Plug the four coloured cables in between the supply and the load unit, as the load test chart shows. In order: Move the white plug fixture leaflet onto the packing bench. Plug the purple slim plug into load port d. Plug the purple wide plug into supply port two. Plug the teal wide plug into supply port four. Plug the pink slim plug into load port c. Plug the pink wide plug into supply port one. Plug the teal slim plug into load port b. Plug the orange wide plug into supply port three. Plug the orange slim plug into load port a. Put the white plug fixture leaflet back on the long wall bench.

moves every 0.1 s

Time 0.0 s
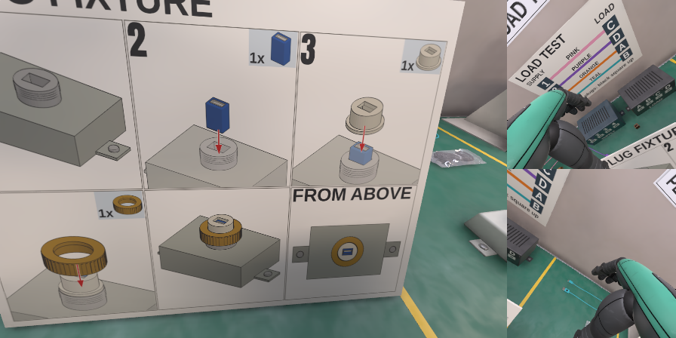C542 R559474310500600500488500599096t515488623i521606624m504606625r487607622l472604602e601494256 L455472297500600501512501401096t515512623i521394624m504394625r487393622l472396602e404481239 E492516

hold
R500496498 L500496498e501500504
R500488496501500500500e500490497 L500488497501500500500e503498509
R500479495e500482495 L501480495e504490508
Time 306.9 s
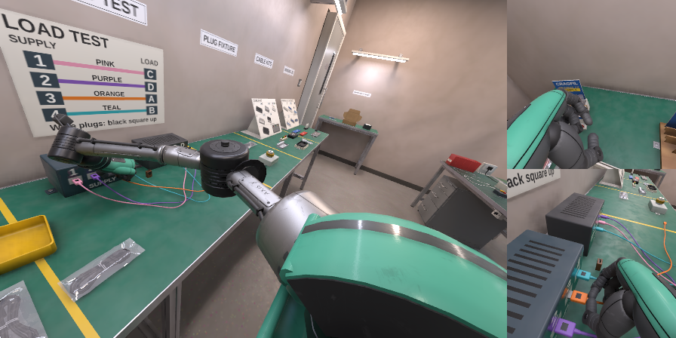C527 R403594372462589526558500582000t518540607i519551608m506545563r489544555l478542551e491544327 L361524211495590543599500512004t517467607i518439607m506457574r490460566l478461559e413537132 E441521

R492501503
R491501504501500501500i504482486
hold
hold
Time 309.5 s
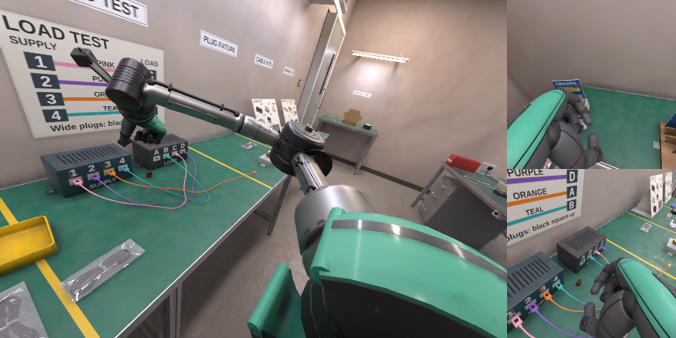C527 R427554360455589507515500599005t517532607i518561608m506543574r490540566l478539560e529531339 L360525211495590543599500512004t517467607i518439607m506457574r490460566l478461559e413537132 E441521

R522463490500481499500
R522463490500481499500
R523463490500482499500
R522463490499482499500
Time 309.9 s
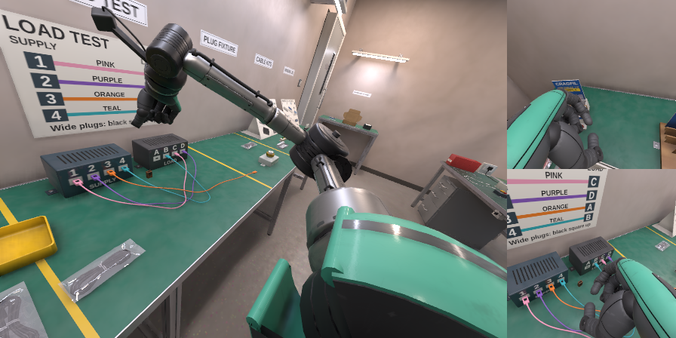C527 R437538355456589495488499599005t517532607i518561608m506543574r490540566l478539560e540530338 L361525211495590543599500512004t517467607i518439607m506457574r490460566l478461559e413537132 E441521

R520467491499484499500
R517472493500486499500
R512480495500490499500
R508486496500494500500
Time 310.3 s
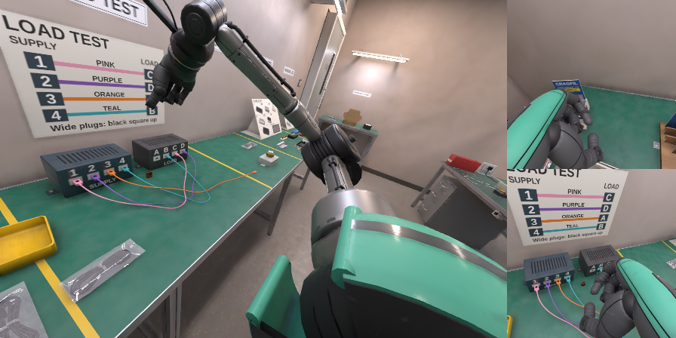C527 R444527351459590486468500595005t517532607i518561608m506543574r490540566l478539560e545529337 L360525211495590543599500512004t517467607i518439607m506457574r490460566l478461559e413537132 E441521

R504493498500497500500
hold
hold
hold
B500499500
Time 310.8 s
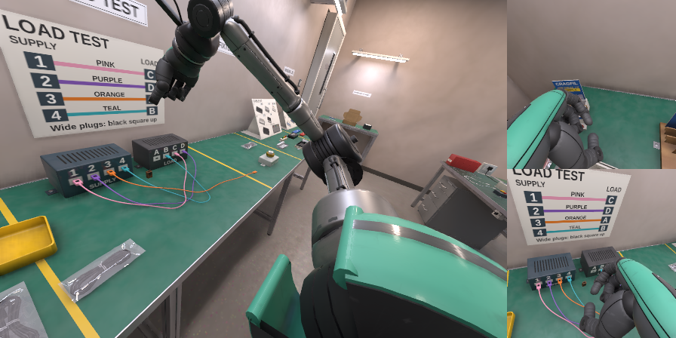C527 R445525351459590485466500594005t517532607i518561608m506543574r490540566l478539560e546529337 L361525211495590543599500512004t517467607i518439607m506457574r490460566l478461559e413537132 E441521

B500496500
B500492500
B500487500
B500482500
